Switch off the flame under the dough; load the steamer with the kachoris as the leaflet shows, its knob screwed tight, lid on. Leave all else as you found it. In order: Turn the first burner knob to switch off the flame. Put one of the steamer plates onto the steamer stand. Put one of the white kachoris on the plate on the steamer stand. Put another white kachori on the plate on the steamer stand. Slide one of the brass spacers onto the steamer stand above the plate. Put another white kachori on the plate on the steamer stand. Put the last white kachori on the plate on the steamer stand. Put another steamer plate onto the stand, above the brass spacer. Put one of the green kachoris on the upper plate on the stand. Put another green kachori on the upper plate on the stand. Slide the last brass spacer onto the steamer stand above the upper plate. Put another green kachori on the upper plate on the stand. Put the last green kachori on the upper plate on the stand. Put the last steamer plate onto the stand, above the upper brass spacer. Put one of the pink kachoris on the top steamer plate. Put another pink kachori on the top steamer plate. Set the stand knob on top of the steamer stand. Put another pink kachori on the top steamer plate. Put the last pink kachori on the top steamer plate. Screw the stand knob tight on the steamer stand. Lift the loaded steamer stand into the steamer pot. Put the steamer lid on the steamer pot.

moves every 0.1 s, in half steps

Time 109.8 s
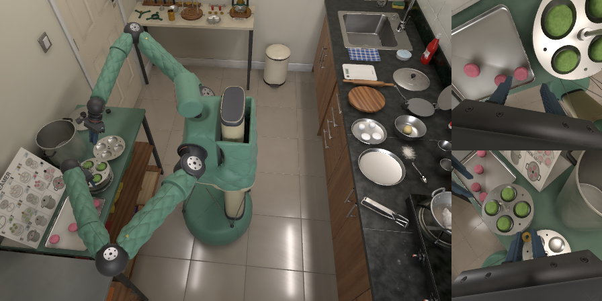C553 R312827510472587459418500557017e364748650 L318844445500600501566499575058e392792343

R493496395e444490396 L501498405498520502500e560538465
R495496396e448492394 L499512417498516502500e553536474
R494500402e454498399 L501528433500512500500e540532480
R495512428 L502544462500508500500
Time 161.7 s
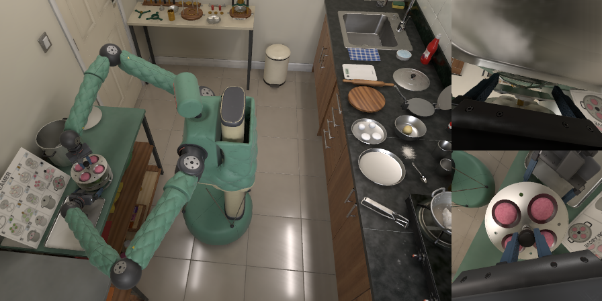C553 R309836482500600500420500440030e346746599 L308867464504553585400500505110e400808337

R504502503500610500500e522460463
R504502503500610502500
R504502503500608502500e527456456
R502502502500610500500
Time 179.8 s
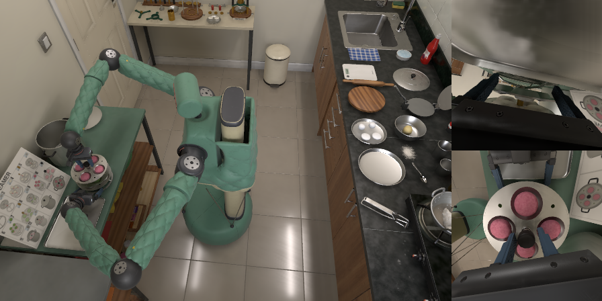C553 R309838482500600500401500489044e341757603 L308867464504553584400500505110e400808337

R504498503500390500500
R502496502500390500500
R502498502500390500500e478552498
R502498500500392500500
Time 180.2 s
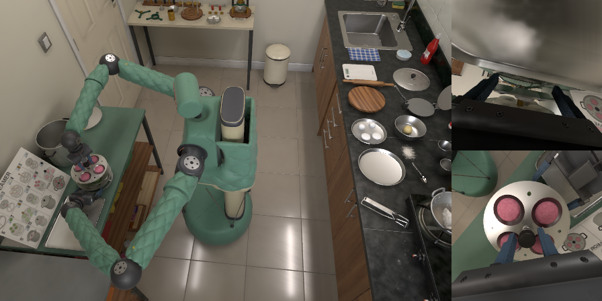C553 R309838482500600500441500419044e337767605 L308867464504553584400500505110e400808337

R504496501500390500500
R504498503500392500500e484544497
R502498502500390500500
R502498500500388500500
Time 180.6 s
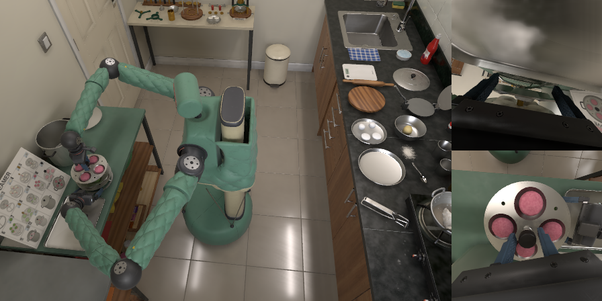C553 R309838482500600500530500404044e334775607 L308867464504553584400500505110e400808337

R502498500500390500500e485540490
R502496502500390500500
R504496503500398502460
R504498503500434502460
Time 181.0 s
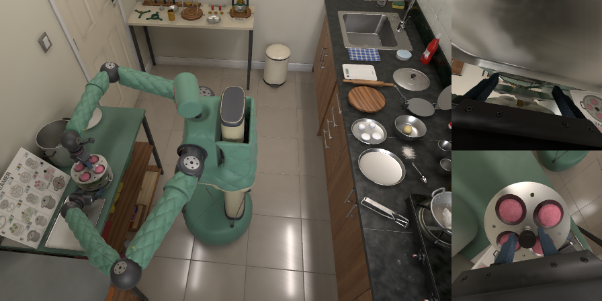C553 R309838482500600500589500455044e332782607 L308867464504553585400500505110e400808337

R502498500500474500460
R502498500500496500465
R502498500500508500500
R502498502500548500500e502488490
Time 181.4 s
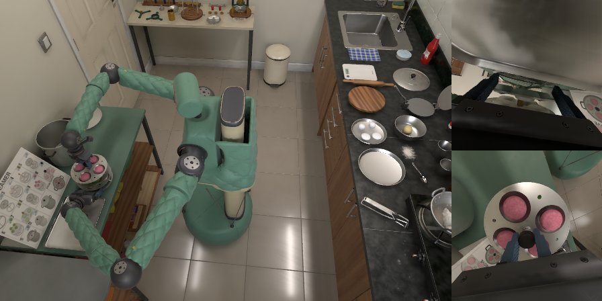C553 R309838482500600500594500465029e332783607 L308867464504553584400500505110e400808337

R502498502500588500500 L501498504
R502498500500606500500 L502500511
R502498502500612500500e506474489 L503504517
R502498502500612500500 L503506519
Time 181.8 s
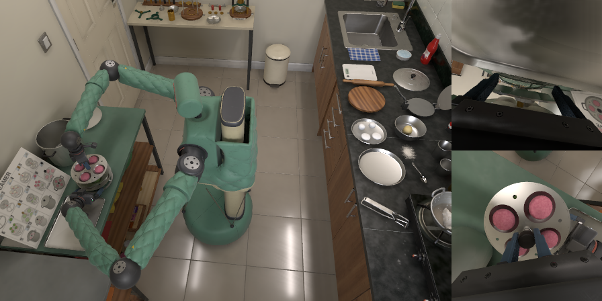C553 R309838482500600500544500410029e334776606 L308868466504553584400500505110e398808338

R502498502500610500500 L504508513
R502498502500610500500e507472485 L503508507
R502498502500610500500 L501510504
R502498502500612500500e511466484 L502512502
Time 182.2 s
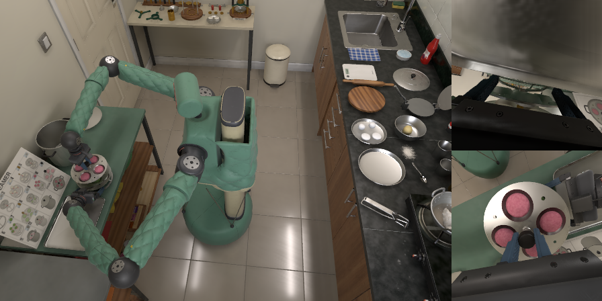C553 R309838482500600500465500406029e336769605 L309869467504553585400500505110e397808339

R502498502500612500500 L502514500
R502498502500612502500
R502498502500612502500e515460484 L502514502
R502498502500610500500
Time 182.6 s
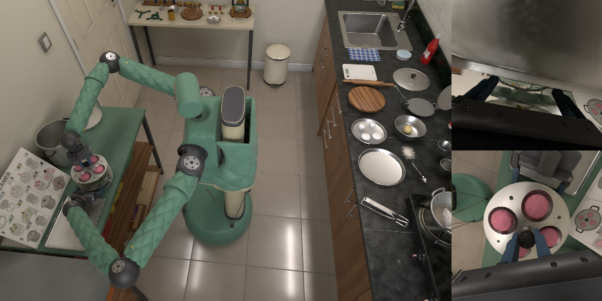C553 R309838482500600500407500464029e339760603 L308869467504552585400500505110e397809338

R502498502500610502500e518458479
R501498504500610502500
R501498504500612500500e521454473
R501498504500610500500
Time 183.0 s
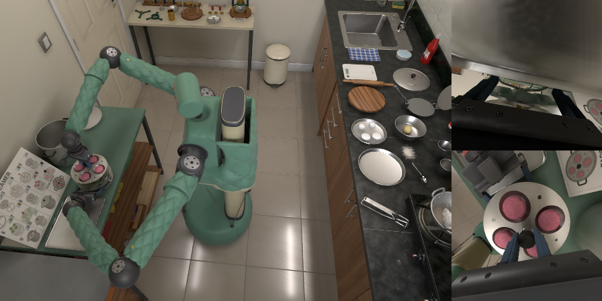C553 R309838482500600500410500543029e344750600 L308869467504552585400500505110e397809338

R504498503500612500500
R504498503500610500500e526452462
R504498503500610500500
R504498503500608500500
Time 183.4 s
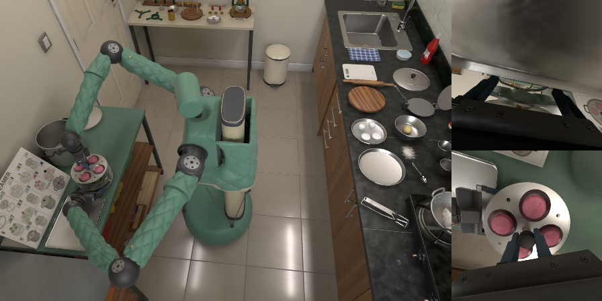C553 R309838482499600500471500596029e351738594 L308869467504552585400500505110e397809339

R504498503500612500500e532452451
R504498503500612500500
R504498503500610500500
R504498503500608500500e540458440
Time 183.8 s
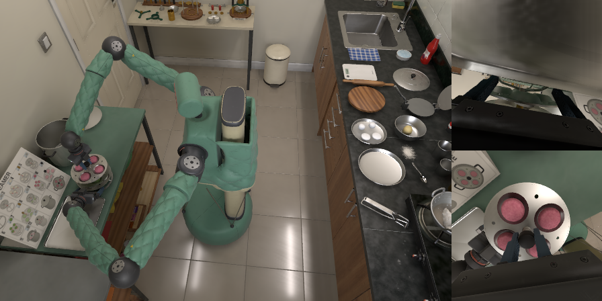C553 R309838482499600500551500586029e360726585 L308869467504552585400500505110e397809339

R504498501500612500500
R504498501500610500500
R504498501500602500500
R502498500500562500500
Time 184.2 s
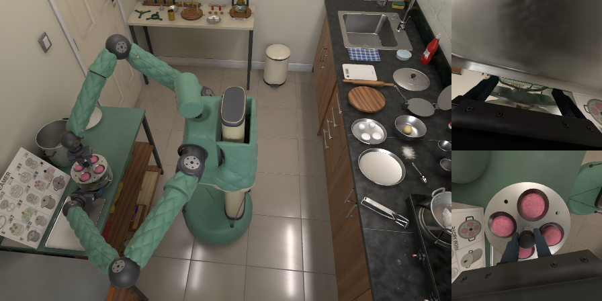C553 R309838482500600500597500522029e371716572 L308869467504552585400500505110e397809339

R502498500500524500500
hold
hold
R502498500500498500515
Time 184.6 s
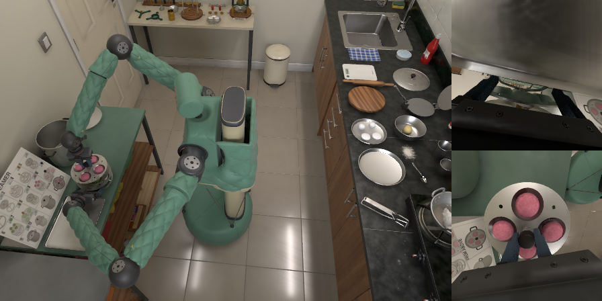C553 R309838482500600500599500511029e372715570 L308869467504552585400500505110e397809339

hold
hold
hold
R502496502500492500500
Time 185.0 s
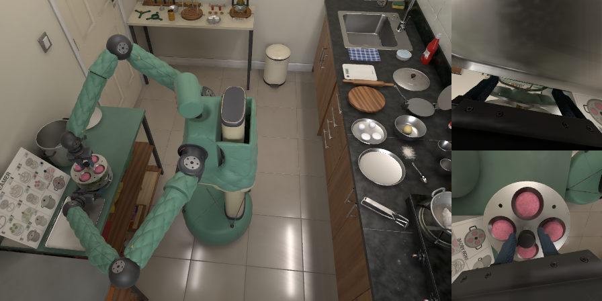C553 R309838482500600500599500513044e372715570 L308869467504552585400500505110e397809339

R502496502500454500500
R502498502500412500500
R502498502500394500500
R502498502500392500500
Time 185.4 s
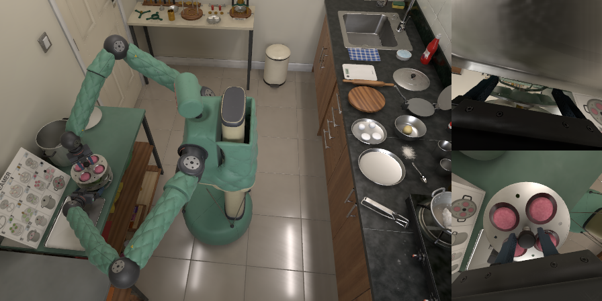C553 R309838482500600500572500570044e364722579 L308869467504552585400500505110e397809339

R502498502500390500500e446558544
R502498500500392500500
R502498500500390500500
R502498502500388500500
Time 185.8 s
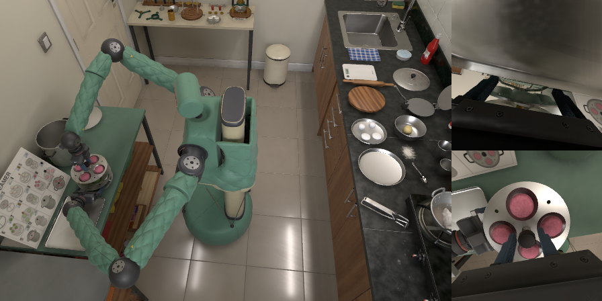C553 R309838482500600500507500600044e354733590 L309869467504552585400500505110e397809338

R502498502500392500500e459560528
R502498500500390500500
R502498500500390500500
R502498502498390500500e464560521
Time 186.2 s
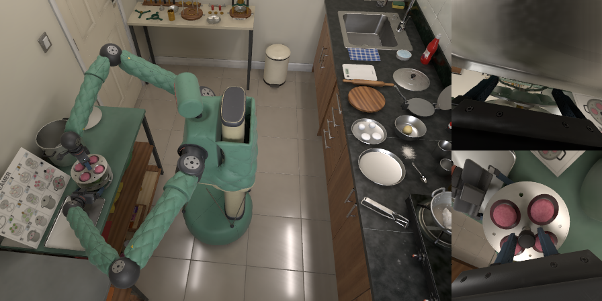C553 R309838482500600501431499573044e347745597 L308869467504552585400500505110e397809338

R502498502498392500500
R502498502500392500500
R502500500500388500500e472558510
R502498500500390500500
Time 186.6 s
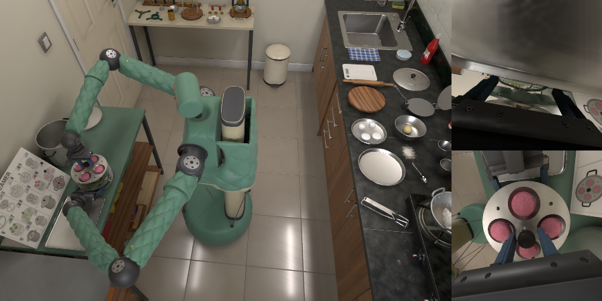C553 R309838482500600500401500489044e341756602 L308869467504552585400500505110e397809338

R502496500500392500500
R502498502500390500500e477552504
R502498502500388500500
R502498502500390500500
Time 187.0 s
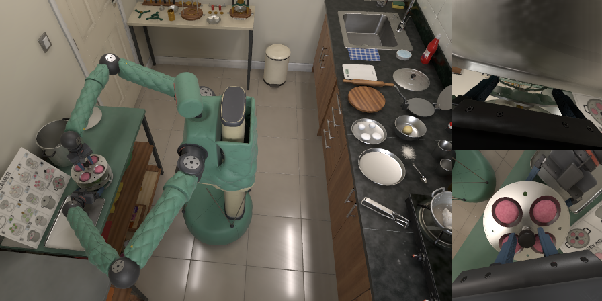C553 R309838482500600500442500419044e337766605 L308869467504552585400500505110e397809338

R502498500500392500500e484544499
R502498500500392500500
R502498500500390500500
R502500502500390500500e486542500
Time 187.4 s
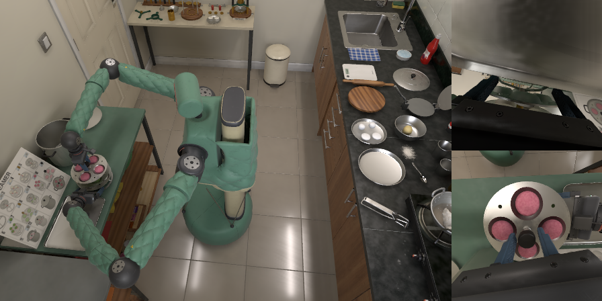C553 R309838482500600500519500402044e334775606 L308869467504552585400500505110e397809338

R502498502500388502500
R504498503500388502500
R504498501502392500500e489536494
R502498500502398500460
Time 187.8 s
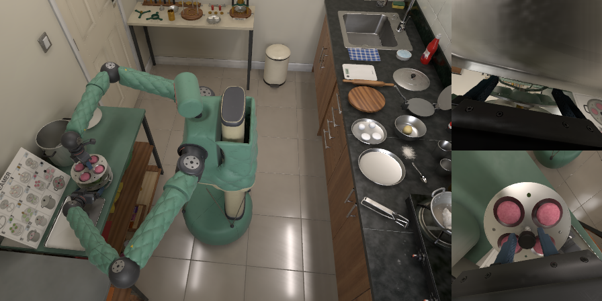C553 R309838482499600500585501447044e332782607 L308869467504552585400500505110e397809338

R502496500500436500460
R502498502500476500460
R502498502500496500469
R502498502500508500500
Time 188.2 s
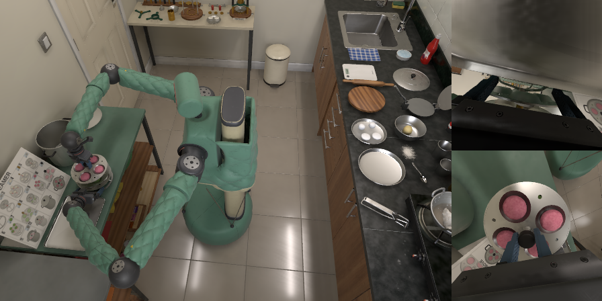C553 R309838482500600500594500465029e332784607 L308869467504552585400500505110e397809338

R502498502500544500500e501490492
R502498502500582500500
R502498502500600500500
R502498502500606500500e506474491
